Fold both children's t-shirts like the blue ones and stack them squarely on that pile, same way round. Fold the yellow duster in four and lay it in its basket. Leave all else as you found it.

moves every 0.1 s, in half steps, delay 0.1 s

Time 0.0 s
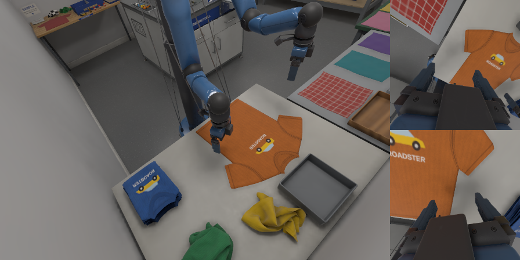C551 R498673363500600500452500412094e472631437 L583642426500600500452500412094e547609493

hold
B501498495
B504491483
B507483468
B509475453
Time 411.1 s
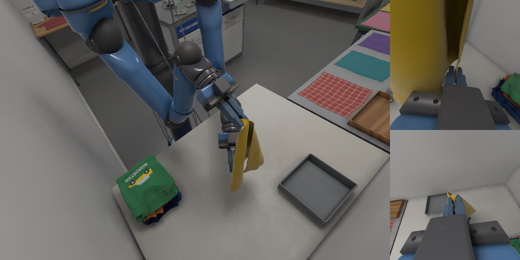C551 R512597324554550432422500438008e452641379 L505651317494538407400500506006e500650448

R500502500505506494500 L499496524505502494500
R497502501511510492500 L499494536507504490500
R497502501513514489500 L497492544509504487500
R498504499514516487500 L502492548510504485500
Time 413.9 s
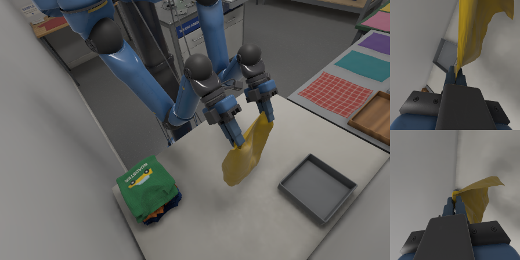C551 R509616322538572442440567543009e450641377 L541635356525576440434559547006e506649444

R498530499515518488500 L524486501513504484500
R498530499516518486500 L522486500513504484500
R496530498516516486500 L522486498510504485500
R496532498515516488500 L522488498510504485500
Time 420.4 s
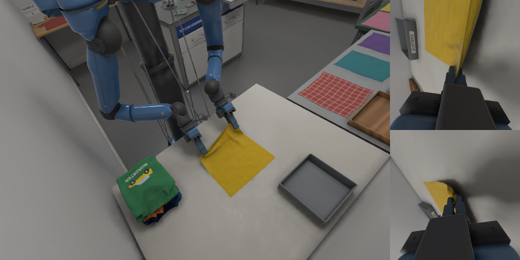C551 R476692364541573446468567567009e373643402 L517692396542573446455569557006e503642506

R491506509
hold
L500500500
hold
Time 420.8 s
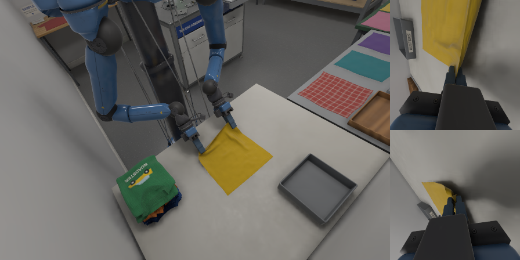C551 R474694366541573446468567567009e371641400 L515694398542573446455568557006e506641507

R500500500500500500504 L499500502500500500510
L500500500500500500507
R500500500
L500498500
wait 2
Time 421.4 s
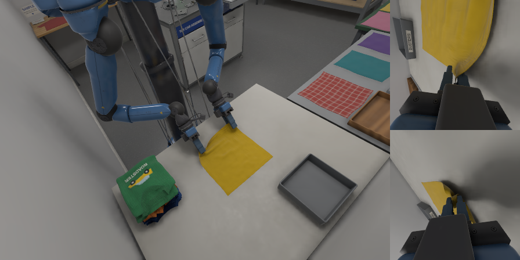C551 R474694366541573446468567567013e371642400 L515694398542573446455568557013e506641507

R500498500500500500513 L500500500500500500513
hold
R500500500
hold
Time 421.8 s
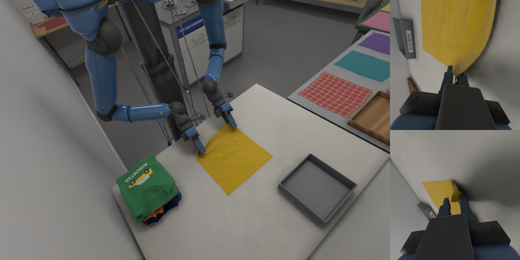C551 R474694366541573446468567567026e371642400 L515694398542573446455568557013e506641507

hold
hold
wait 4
R495496506504500502500 L495496509504500502500
R486490513507500504504 L489490517508500506504
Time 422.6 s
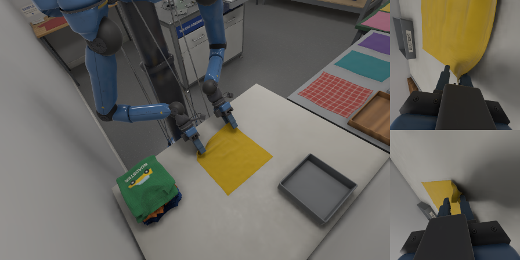C551 R474694366541573446468567567026e371642400 L515694398542573446455568557026e506641507

R480484517510500507500 L486484522511500508500
R476478517515500510505 L487478525514500512505
R473470508516498513500 L492470525516500513500
R473464504514496516500 L499464524516500513500
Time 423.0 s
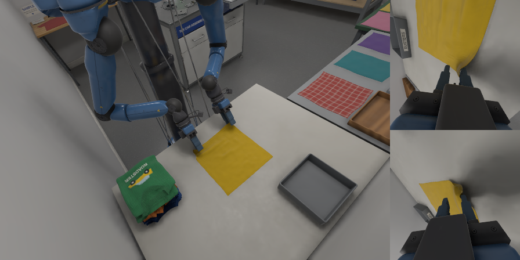C551 R470690370538579452465560572031e369640400 L512690403537580453451560563027e506641509

R476462499512494515500 L504462522516500513500
R480462492512494515500 L509462518514500512500
R485464485510492514500 L515464510512500511500
R491468477508492511503 L523468503511500508500
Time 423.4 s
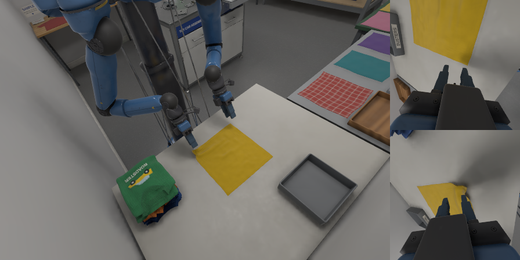C551 R465682369530588463456547576031e370641408 L513682408529588462446548569031e500641509

R496472469508492511500 L530470495511500508503
R502474462507492513500 L533474488511500508500
R508478459507492513500 L536478483510500507500
R511480456506494510500 L537482481508500506500
